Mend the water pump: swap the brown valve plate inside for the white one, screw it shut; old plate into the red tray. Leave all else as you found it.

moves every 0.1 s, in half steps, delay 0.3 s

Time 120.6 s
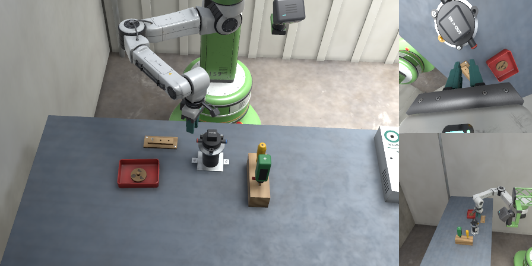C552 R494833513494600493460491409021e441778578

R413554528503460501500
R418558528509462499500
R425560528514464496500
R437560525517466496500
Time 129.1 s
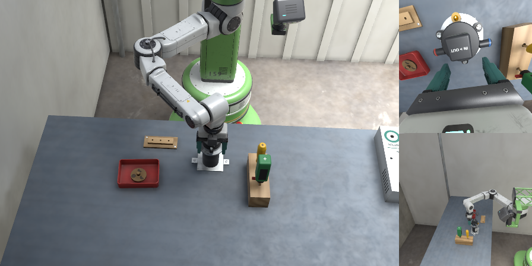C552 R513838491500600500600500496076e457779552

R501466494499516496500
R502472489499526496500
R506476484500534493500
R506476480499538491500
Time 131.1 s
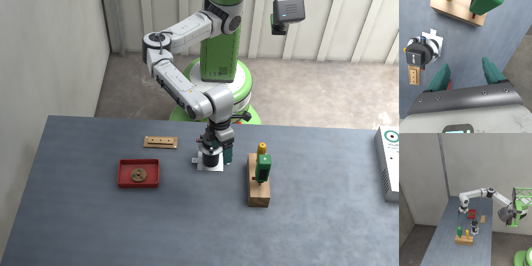C552 R521815472508599485539484409076e466767545

R518480483498540501500
R521482484500540500500
R522480486500538500500
R523480487500538500500
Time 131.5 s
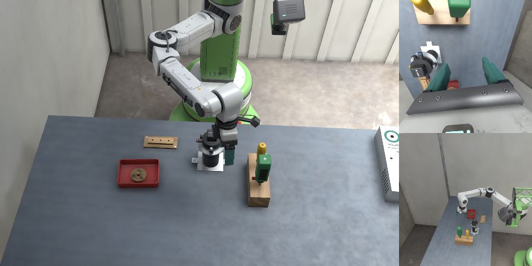C552 R525811468504598482511482402076e471763542

R524482489500538500500
R525482491500540500500
R526484492502540499500
R527484494502538499500
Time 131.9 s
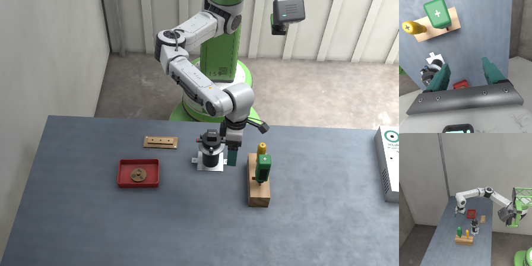C552 R530807465498598482483482403076e477759539

R528486496503538501500
R529488497503538501500
R532488501502538499500
R530490502502540499500
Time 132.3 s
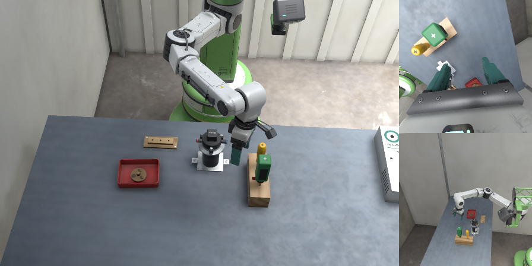C552 R535804463494599485456484412076e485756535

R531492504503540498500
R532496505503538498500
R532498508502538496500
R533500510504538495500
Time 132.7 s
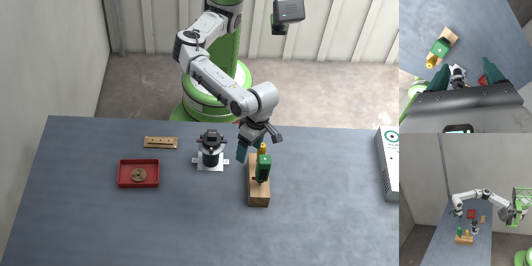C552 R542801463491599489432486428076e493754532

R531504511504538495500
R532508512504538495500
R529512512504538495500
R527516511503538493500
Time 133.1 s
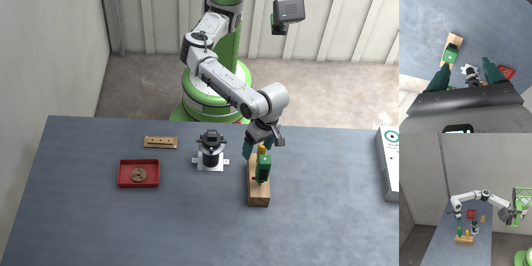C552 R548801464492599494414490449076e499754530

R522522512503538493500
R518524510503538493500
R513526506502534492500
R508524504500530493500
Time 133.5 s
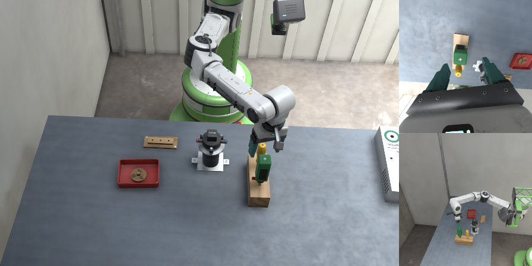C552 R554804467495600498403494475076e502755529

R502520503499520496500
R503518501501512497500
hold
hold
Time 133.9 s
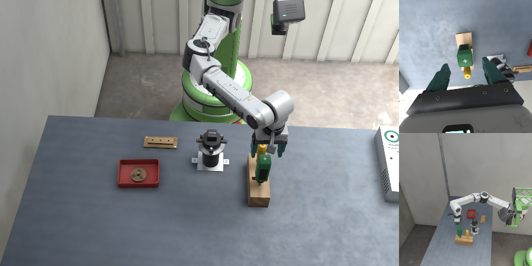C552 R557810468499600500400499498076e501759528

hold
R501514502500502500500
R501530502500504500500
R500540500
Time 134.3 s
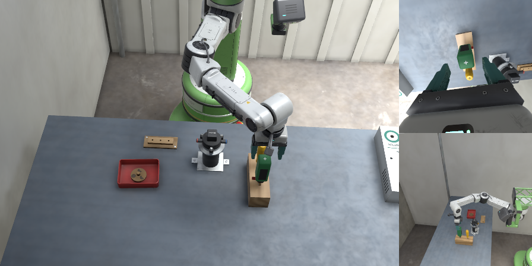C552 R557812468500600500400500502076e500760528

R500538500
R498536501
R498528501
R500516500
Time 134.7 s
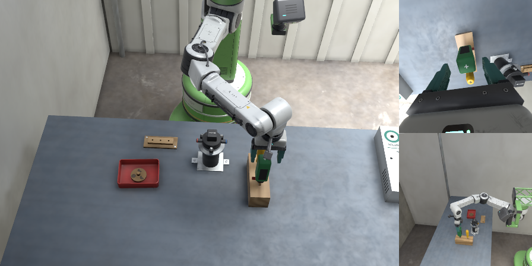C552 R557818468500600500400500504076e500762527

hold
hold
hold
R498518501500500500460
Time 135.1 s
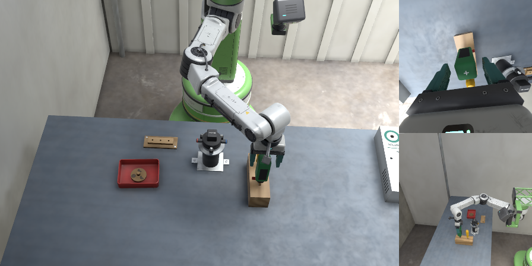C552 R557823468500600500400500504076e499765527

R498536501500500500460
R500540500500500500460
R500530500500500500460
R501518502500500500460
R500506500500500500460
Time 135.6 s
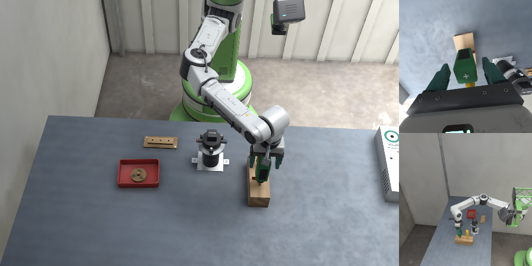C552 R557827468500600501400500503073e499768526

R500500500498500501460
R500500500498500501490
R500500500500500500490
R500500500500500500490
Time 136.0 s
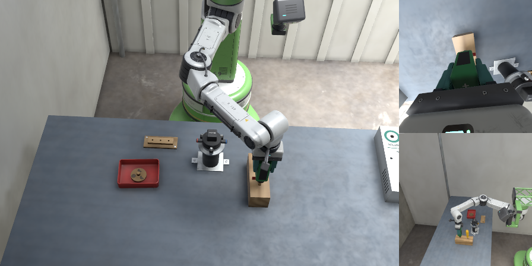C552 R557831468500600501400500503046e499770526

hold
hold
hold
hold
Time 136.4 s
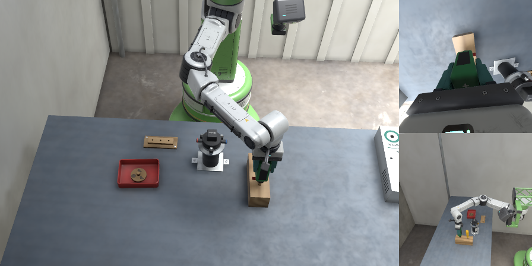C552 R557831468500600501400500503046e499770526

hold
R500480500
R500458500
R500430500
R498416501
R497406502
R494406509
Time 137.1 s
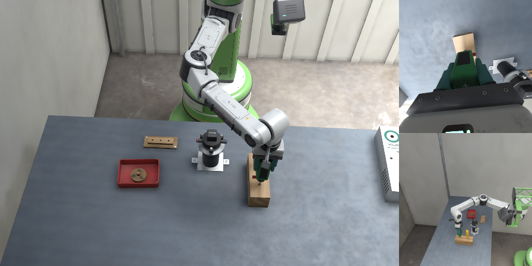C552 R557827468500600500400500503046e499768526

R480410528
R461414547
R448424563
R442436572
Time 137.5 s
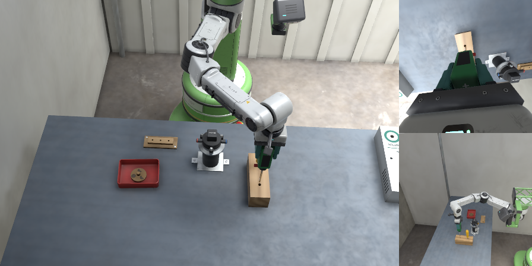C552 R556809469500600500400500503046e500758528

R436446578
R433454580
R432462583
R433468584e424488567
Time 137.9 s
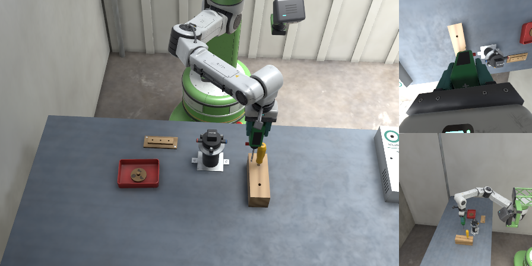C552 R547794481500600500400500503046e488749537

R437478579
R443492571
R457512552
R473528532
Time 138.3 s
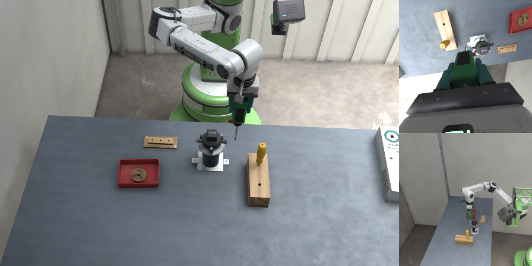C552 R533785498500600500400500503046e471743551

R488536515
R496532505
R498520501
R500506500
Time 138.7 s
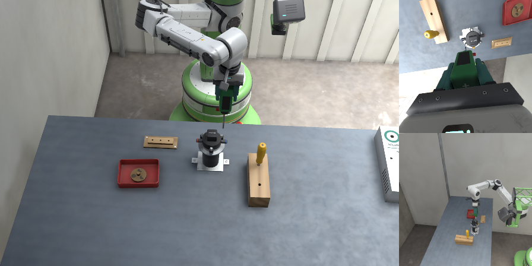C552 R524787509500600500400500503046e461745560

hold
hold
hold
R500510500
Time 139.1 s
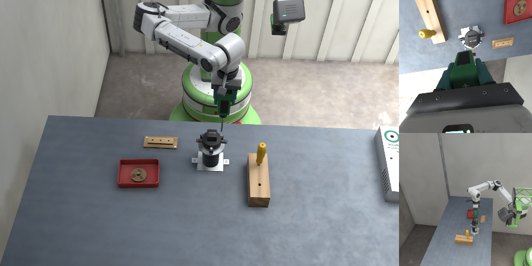C552 R523792510500600500400500503046e460747560

R502522499499502498500
R502524499
R500518500
R500516500
R500514500
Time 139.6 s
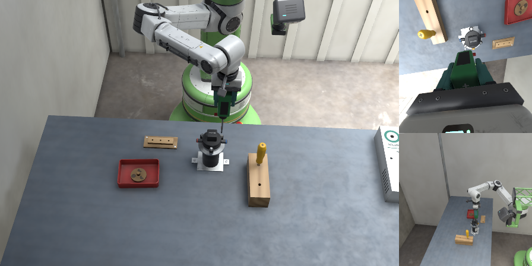C552 R523795509500600500400500504046e459748560

R500516500
hold
hold
hold
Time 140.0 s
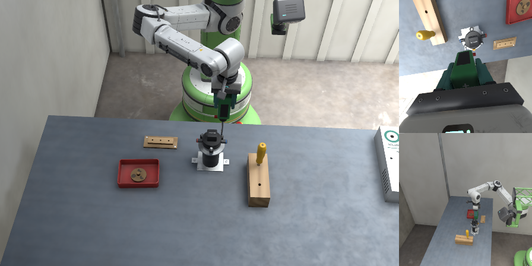C552 R523797509500600500400500504046e459749560

hold
hold
R499516498
hold
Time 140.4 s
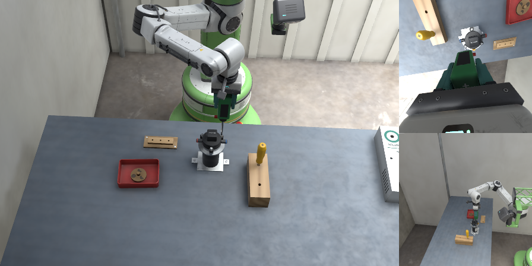C552 R523797509500600500400500504046e459749560

hold
R500516500
hold
hold
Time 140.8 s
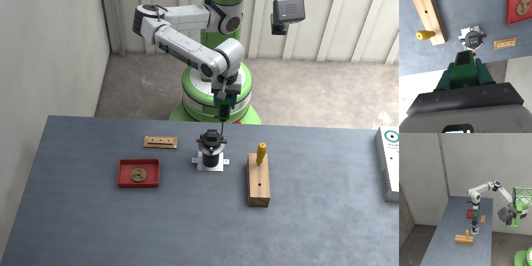C552 R523797509500600500400500504046e459750560

hold
hold
hold
R500516500
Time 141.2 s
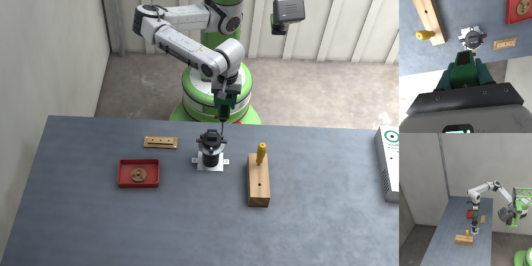C552 R523798509500600500400500504046e459750560

hold
hold
hold
hold
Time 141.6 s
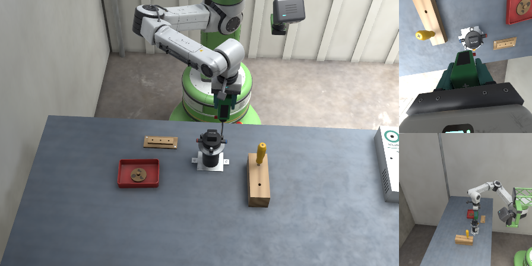C552 R523798509500600500400500504046e459750560

hold
hold
hold
hold
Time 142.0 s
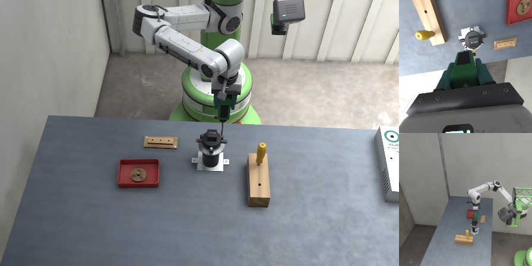C552 R523798509500600500400500504046e459750560

hold
hold
hold
hold
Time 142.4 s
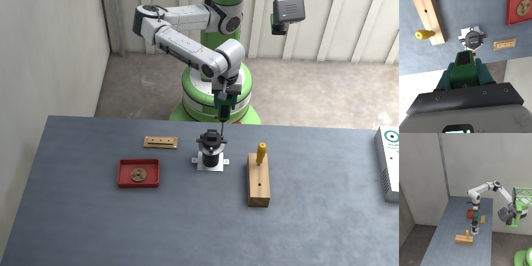C552 R524798509499600500400499503046e459750560

hold
hold
hold
R499496498
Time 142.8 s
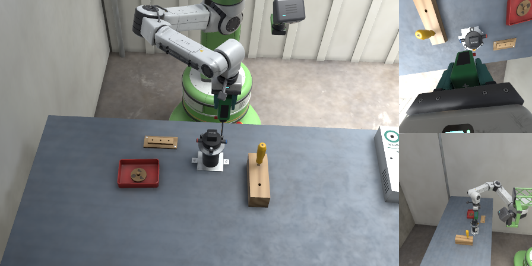C552 R523798509500600500400500503046e459750560

R497478499
R498460501
R494444506
R472440523
R444472532
R427504512
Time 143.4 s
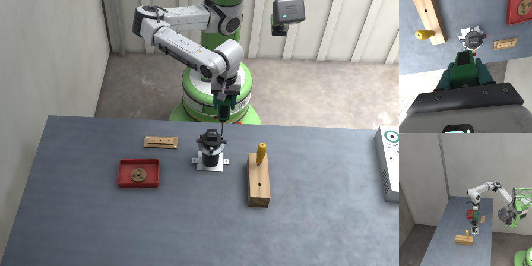C552 R523798509501600501400501503046e458750560

R429508490
R446518480
R470526486
R491526494
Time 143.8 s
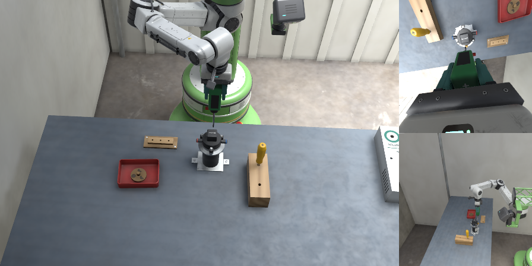C552 R513791513501600500400501504046e453748569

R499524498
R500520500
R500516500
R500514500
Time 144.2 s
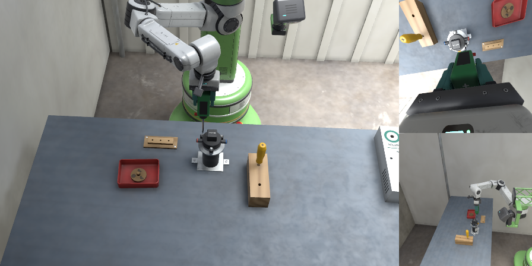C552 R506795510500600500400500504046e451752570

hold
hold
hold
hold
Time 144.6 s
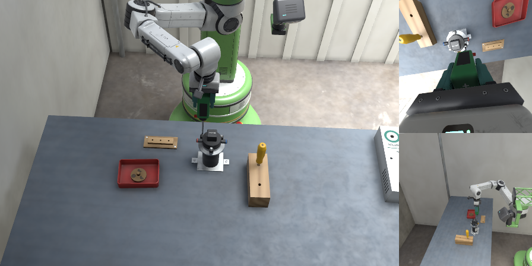C552 R506797510500600500400500504046e450752570

R500514500
hold
R500514500
hold
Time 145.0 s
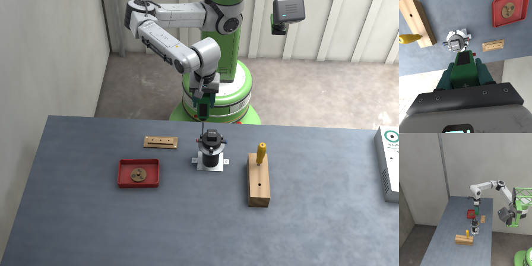C552 R506797510500600500400500504046e450752570

hold
R500514500
hold
hold
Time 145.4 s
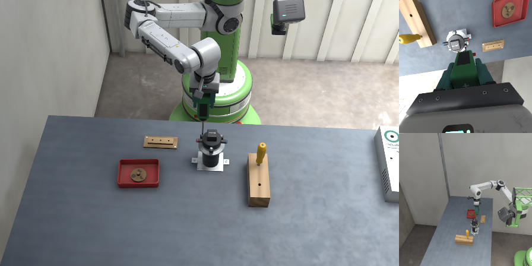C552 R506798510500600500400500504046e450752570

R500514500
hold
hold
hold
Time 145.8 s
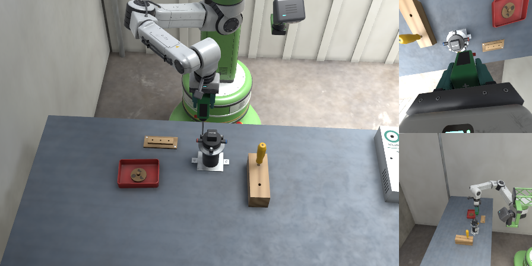C552 R506798510500600500400500504046e450753570

R500514500
hold
hold
hold
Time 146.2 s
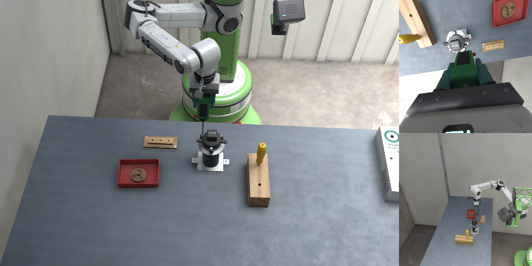C552 R506798510500600500400500504046e450753570

hold
hold
hold
hold
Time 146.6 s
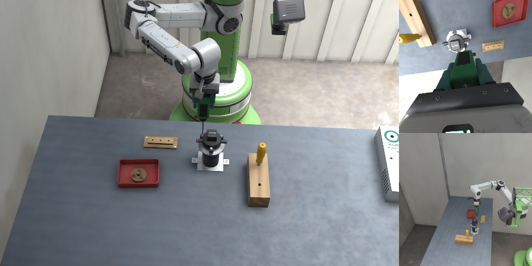C552 R506798510500600500400500503046e450753570

hold
hold
hold
R499496498
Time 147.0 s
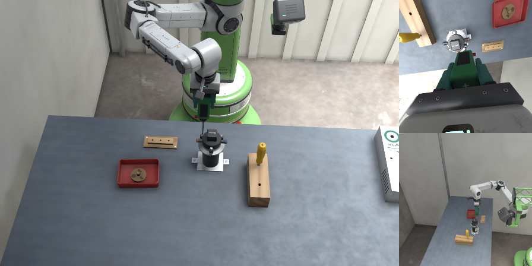C552 R506798510499600500400499502046e451753570

R499478498
R499460498
R500442493
R500440467
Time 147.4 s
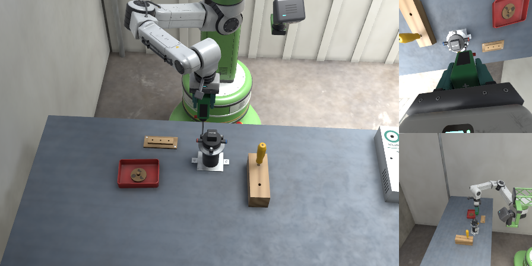C552 R506798510500600500400500503046e450753570

R501468440
R522506431
R546508443
R546518465
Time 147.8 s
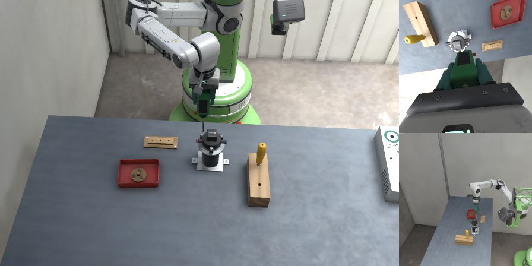C552 R506790507501600500400501504046e453749569

R528528481
R511530495
R504524499
R501520502
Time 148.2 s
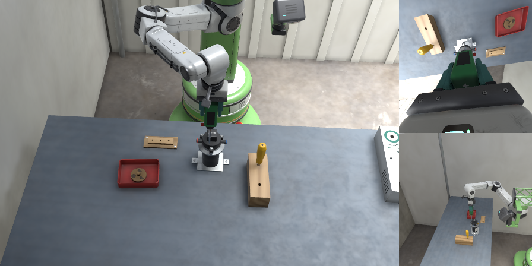C552 R512792495500600500400500504046e461750558

R499516503
R500514500
hold
hold
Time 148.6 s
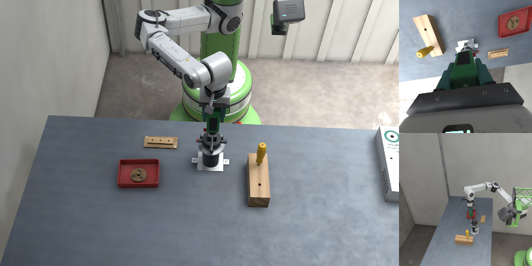C552 R514797495500600500400500504046e460752556

hold
R500514500
hold
R500514500
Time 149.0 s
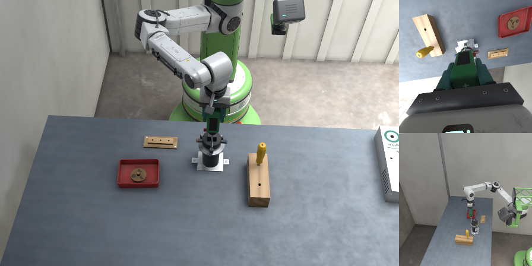C552 R514797495500600500400500504046e461752556

hold
R500514500
hold
R500514500
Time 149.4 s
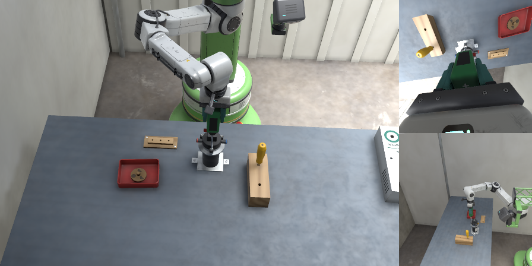C552 R514797495500600500400500504046e461752556

hold
R500514500
hold
hold
